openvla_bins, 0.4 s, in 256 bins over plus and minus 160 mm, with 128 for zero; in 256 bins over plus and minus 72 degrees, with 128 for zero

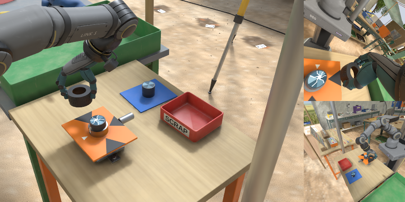R -173 -16 838, 1 79 61, -100 -3 6, 49, tips 13 8 104, 18 70 105, 3 71 106. Base. Camera 616, 1 -79 -61

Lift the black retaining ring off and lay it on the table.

103 142 174 128 159 152 108 128 128 128 128 128 128 128 128 128 128 128 128
